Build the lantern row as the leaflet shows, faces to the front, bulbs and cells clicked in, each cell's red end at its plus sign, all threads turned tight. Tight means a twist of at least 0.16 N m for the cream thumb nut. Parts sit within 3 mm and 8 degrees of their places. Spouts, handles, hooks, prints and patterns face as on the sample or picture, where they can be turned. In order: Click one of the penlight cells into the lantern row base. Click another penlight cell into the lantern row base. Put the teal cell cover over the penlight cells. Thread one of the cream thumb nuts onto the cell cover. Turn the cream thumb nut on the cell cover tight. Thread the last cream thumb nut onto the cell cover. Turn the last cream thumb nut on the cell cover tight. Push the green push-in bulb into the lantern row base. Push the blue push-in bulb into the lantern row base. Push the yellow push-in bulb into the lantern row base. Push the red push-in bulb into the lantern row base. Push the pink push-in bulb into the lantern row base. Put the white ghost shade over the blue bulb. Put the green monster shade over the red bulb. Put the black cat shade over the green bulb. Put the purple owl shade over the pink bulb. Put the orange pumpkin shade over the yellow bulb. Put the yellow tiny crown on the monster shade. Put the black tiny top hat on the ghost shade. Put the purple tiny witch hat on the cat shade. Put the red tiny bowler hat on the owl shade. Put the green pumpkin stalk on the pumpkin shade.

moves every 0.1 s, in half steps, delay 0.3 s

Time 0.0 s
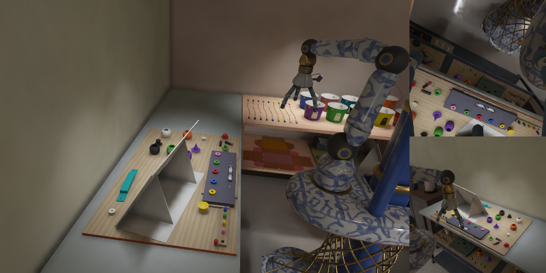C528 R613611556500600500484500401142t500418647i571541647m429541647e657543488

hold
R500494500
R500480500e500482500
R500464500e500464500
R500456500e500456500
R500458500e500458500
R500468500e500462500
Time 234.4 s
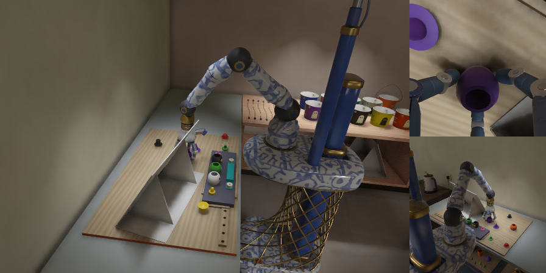C528 R486683552499600500480500402051t500466647i530517647m471516647e536559530

hold
hold
R500480500
R502458501500502500500m511495497e522480488
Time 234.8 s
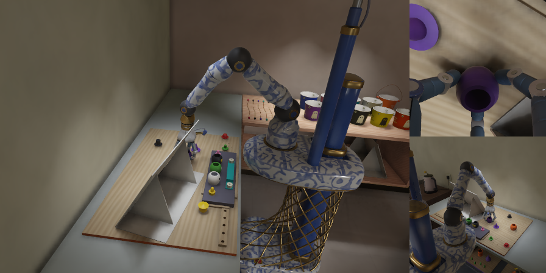C528 R486683552499600500480500402048t500468646i528516646m473515646e536559530

R506438500500508500500
R510426501500518500500
R520434503501538498500
R530454504501554498500
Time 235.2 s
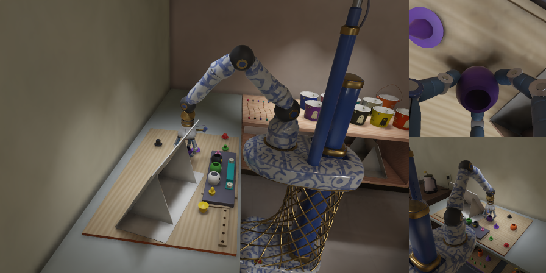C528 R486675552499600500478500403048t500468646i528516646m473515646e541555529

R534472503501562498500
R534482503501564498500
R534490503501562498500e521492477
R534494503502562499500
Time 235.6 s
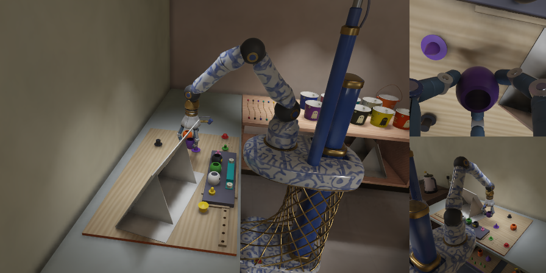C528 R491665553499600500450500414048t500468646i528516646m473515647e547549527

R534498503502564499500
R534500503500564500500
R534500505500562500500
R536498504501562498500e514496481
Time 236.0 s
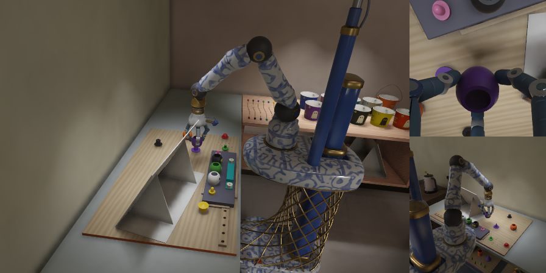C528 R500662554500600501412501452048t500468646i528516646m473515647e554546523

R536500504501562498500e512498479
R534500503501562498500e514498481
R534500503501562498500e515498483
R534500503500564500500e515498483
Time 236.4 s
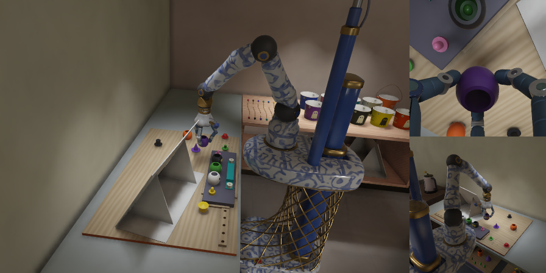C528 R507662555500600501400501498048t500468646i528516646m473515647e557545519

R534500505500564500500e514500481
R534500505501562498500
R534500503501562498500m510494496
R536500504501562498500
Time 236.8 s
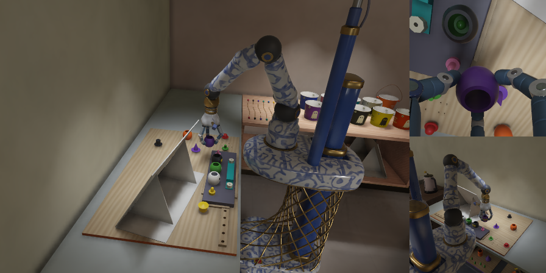C528 R514662555500600500408500539048t500468646i528516646m473515647e560545517

R534502503502562501500
R530506504502556501500e504506478
R520516502500536500500e492512483
R510522501501518498500
